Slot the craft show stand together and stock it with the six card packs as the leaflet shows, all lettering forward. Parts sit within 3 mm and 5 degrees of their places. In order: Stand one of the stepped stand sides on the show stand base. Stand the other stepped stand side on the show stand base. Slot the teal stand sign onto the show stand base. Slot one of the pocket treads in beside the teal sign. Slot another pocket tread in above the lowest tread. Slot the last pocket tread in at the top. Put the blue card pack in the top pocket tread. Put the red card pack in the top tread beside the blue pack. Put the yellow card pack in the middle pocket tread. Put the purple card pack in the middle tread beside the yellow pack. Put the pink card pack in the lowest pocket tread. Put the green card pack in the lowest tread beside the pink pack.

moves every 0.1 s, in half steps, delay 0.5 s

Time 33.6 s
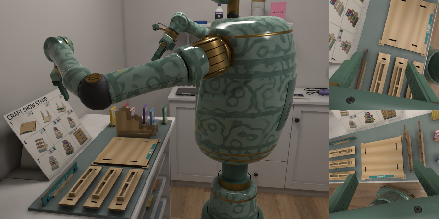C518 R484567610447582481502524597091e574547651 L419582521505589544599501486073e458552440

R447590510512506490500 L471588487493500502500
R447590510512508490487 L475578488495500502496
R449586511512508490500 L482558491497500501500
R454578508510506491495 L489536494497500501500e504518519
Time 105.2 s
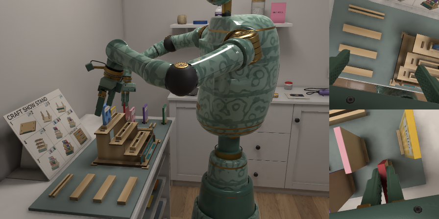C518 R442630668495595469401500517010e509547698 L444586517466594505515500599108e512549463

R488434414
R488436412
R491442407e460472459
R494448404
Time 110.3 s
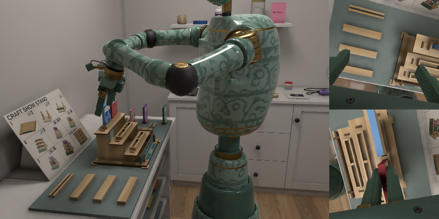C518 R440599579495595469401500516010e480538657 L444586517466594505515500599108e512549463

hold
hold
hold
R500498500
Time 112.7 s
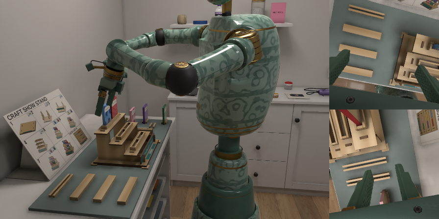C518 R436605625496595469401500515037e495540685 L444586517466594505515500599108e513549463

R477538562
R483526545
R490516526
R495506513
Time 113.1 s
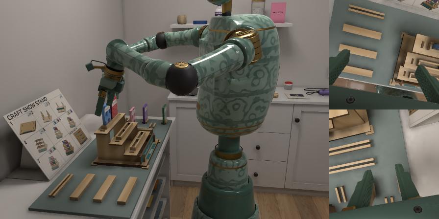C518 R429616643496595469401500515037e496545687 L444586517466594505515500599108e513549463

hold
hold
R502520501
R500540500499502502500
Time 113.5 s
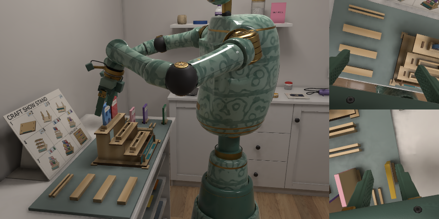C518 R425623654496595468401501515037e495548684 L444586517466594505515500599108e512549463

R500550500
R500548500500502500484
R502538501
R503528499
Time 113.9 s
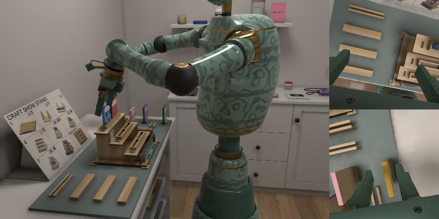C518 R425624654495595469401500515037e495549684 L444586517466594505515500599108e512549463

R502516501
hold
hold
R500498500500500500479
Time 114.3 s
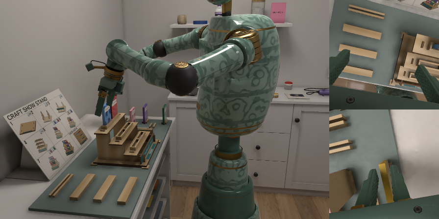C518 R425635654495595468401500516021e494555680 L444586517466594505515500599108e512549463

hold
hold
hold
hold
hold
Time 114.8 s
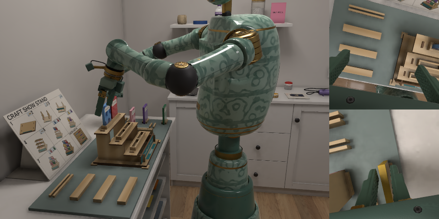C518 R425637654495595469401500516021e494556680 L444586517466594505515500599108e512549463

R501474498
R504448495
R521440474
R539442448
R552448432500498500500
R557452423
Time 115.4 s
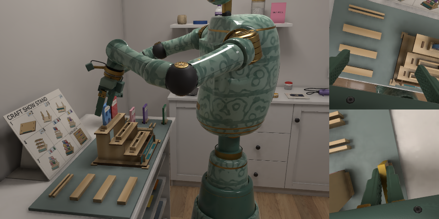C518 R425635654495595468401500517010e494555680 L444586517466594505515500599108e512549463

R558454420e509472516
R558456420
R558456420
R559456418500500500500
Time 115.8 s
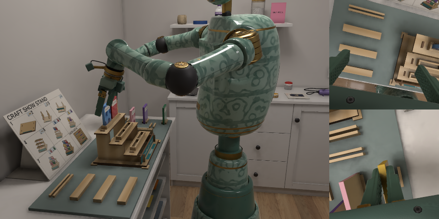C518 R432622644494595469401499516010e498548688 L444586517466594505515500599108e513549463

R559456418
R557456419
R548462413
R536470407
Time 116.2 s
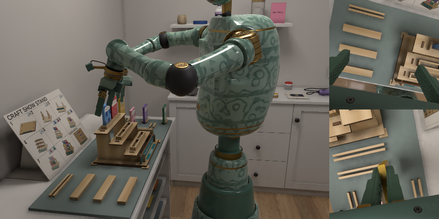C518 R445613627494595469401499516010e500542691 L444586517467594505515500599108e512549463

R512482400
R493492395498500499500
R485496394
R483498393
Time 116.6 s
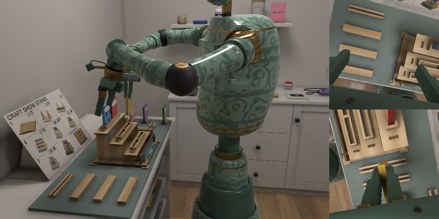C518 R457604609494595469401499516010e496540687 L444586517466594505515500599108e512549463

R483498393
R484498396
R484502402
R486508413
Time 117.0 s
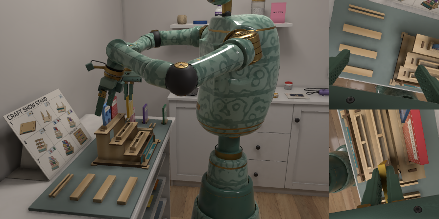C518 R457602586495595469401500516010e485540670 L444586517466594505515500599108e512549463

R490520443
R497528475
R500520496
R499506502
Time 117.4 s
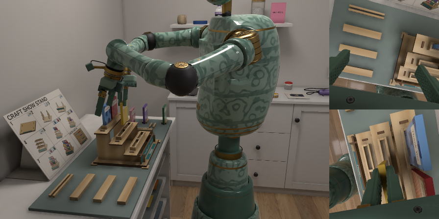C518 R453602563495595469401500516010e478541648 L444586517466594505515500599108e512549463

hold
hold
R500506500
R499512502
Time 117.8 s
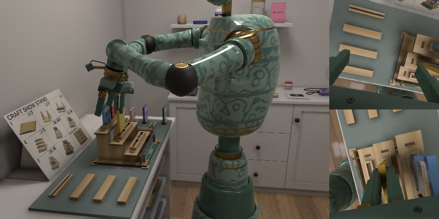C518 R452606555495595469401500516010e478544640 L444586517466594505515500599108e512549463

R499512502
R500508500
R500508500
R502506501
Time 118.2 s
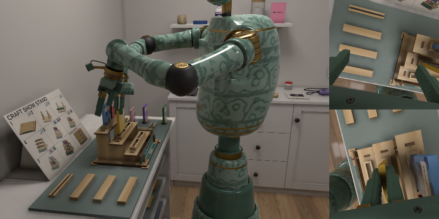C518 R451607555494595468401500516010e478544640 L444586517466594505515500599108e512549463

R502504501
hold
hold
hold
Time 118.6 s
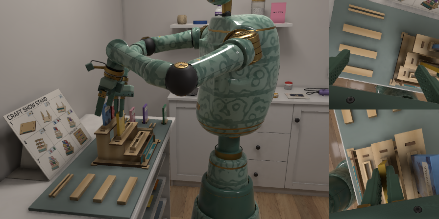C518 R451609556494595468401500516010e478546640 L444586517466594505515500599108e512549463

R500506500
R500514500
R502514501
R502506501500500500518
R500502500
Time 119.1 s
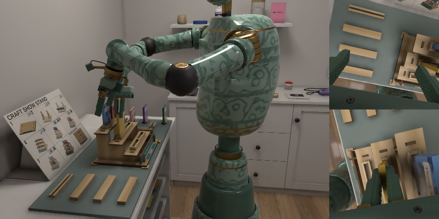C518 R451610556494595468401499516010e478546640 L444586517466594505515500599108e512549463

hold
hold
R502498501
hold
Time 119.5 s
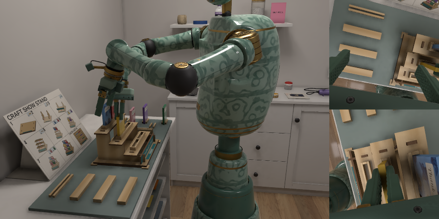C518 R451613556495595468401500516027e478548640 L444586517466594505515500599108e512549463

hold
R502476501
R501452503500500500507
R506446519
R508456540
R511482566
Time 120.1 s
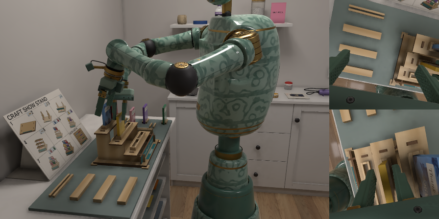C518 R451613555495595468401500516028e478548640 L444586517466594505515500599108e512549463

R515508589
R518522599
R517522601
R518522599503500499500
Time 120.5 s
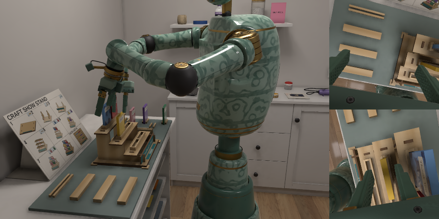C518 R452603560494595468401499516035e478542645 L444586517466594506515500599108e512549463

R518522599
R517522601
R517522601
R517522601
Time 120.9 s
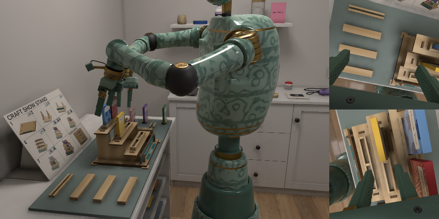C518 R455606580494595468401500516035e483543665 L444586517466594505515500599108e512549463

R516520598503500499500
R518520599
R518522599
R518522599
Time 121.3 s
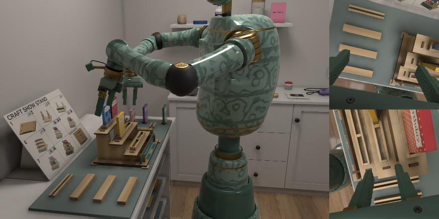C518 R459610602495595469401500516035e493543683 L444586517466594506515500599108e512549463

R518520599e562488545
R516520598503500499500
R516520598
R519520597
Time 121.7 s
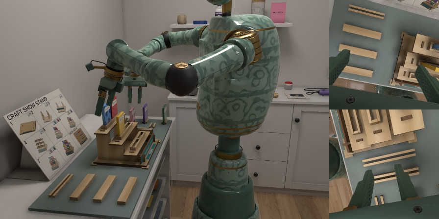C518 R463615623495595469401500516035e507543697 L444586517466594506515500599108e512549463

R516518592
R513516578
R510512557
R507506537503500499500
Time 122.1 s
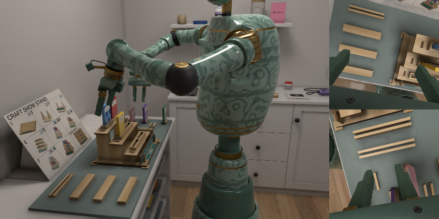C518 R467619645495595470401500516035e520541706 L444586517466594505515500599108e513549463

R505504521
R503502510
R501500503
hold
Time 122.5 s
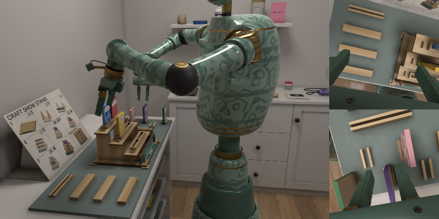C518 R469623662495595470401500517035e530540710 L444586517466594505515500599108e513549463

hold
R501518498
R501538498
R500546500
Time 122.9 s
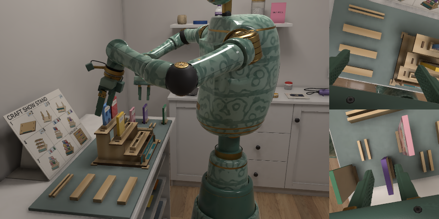C518 R470624665496596471401501517035e531540710 L444586517466594505515500599108e512549463

R500546500500500500486
R502538501
R503528499
R502516501
hold
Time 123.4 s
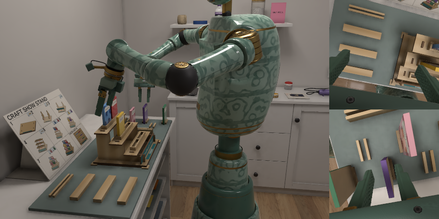C518 R470629665496596471401501517035e528542709 L444586517466594505515500599108e512549463

hold
R500498500500500500479
hold
hold
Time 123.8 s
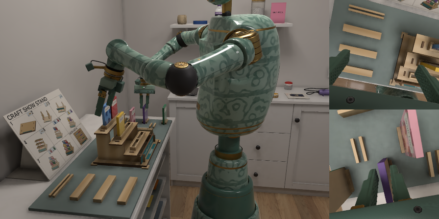C518 R470637665496596471401501517021e526544708 L444586517466594505515500599108e512549463

hold
hold
hold
R503476499
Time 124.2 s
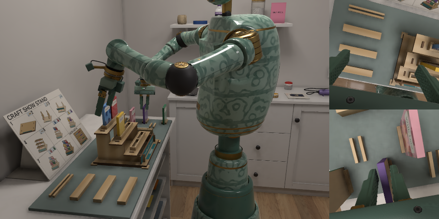C518 R470637665496596471401501517010e526544708 L444586517466594505515500599108e512549463

R501452496
R495440473
R492440443
R489444423
R486446413e458492482
R484448413e454490480
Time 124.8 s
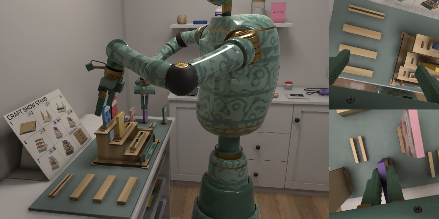C518 R470634665496596471401501517010e528543709 L444586517466594505515500599108e512549463

R485450411e448492474
R487454410
R485454409
R484458408
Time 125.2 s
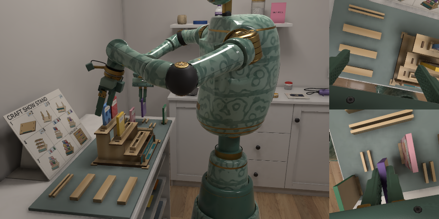C518 R468621652496596471401501517010e523541707 L444586517466594505515500599108e512549463

R485464404
R486470403
R486476403499500502500
R484482402
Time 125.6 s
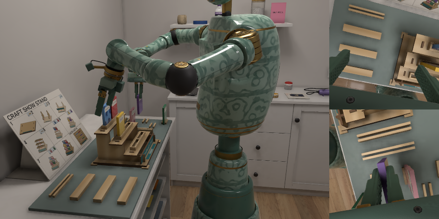C518 R465611632496596471401501516010e510540700 L444586517466594505515500599108e512548463

R485490400e442494422
R485496404e450498423
R485500411
R487504420
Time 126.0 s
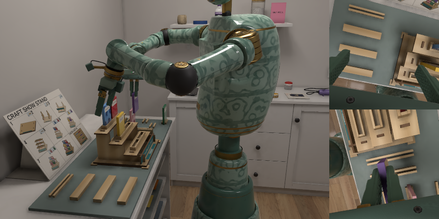C518 R461603611496596471401501516010e496539687 L444586517466594505515500599108e512549463

R491510434
R494518459
R497524480
R500518494
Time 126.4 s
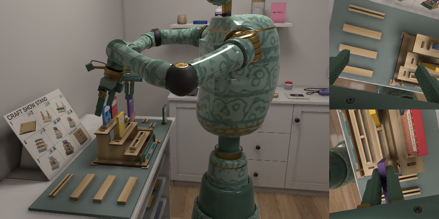C518 R457602590496596472401501516010e485539670 L444586517466594505515500599108e512549463

hold
hold
hold
R499504502
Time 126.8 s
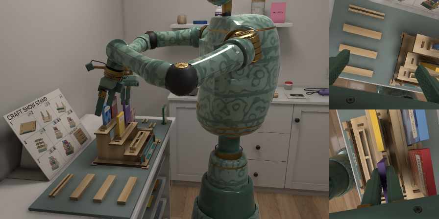C518 R455605578496596472401500516010e481542660 L444586517466594505515500599108e512549463

R499510504
R499512502
R500510500
R502508501
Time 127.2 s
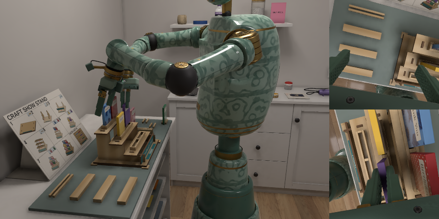C518 R455607577495596471401500516010e481542660 L444586517466594505515500599108e512549463

R502508501
hold
R500502500
hold
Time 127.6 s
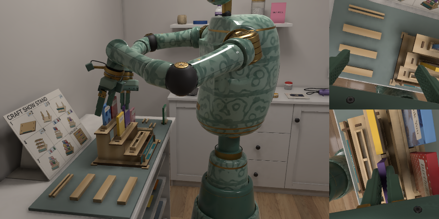C518 R455609578496596471401500516010e482543660 L444586517466594505515500599108e512549463

hold
hold
R500508500
R500516500
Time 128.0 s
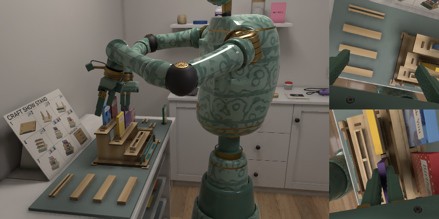C518 R455610578496596471401500516010e482544660 L444586517466594505515500599108e512549463

R502512501
R502506501500498500518
hold
R501500498500500500500
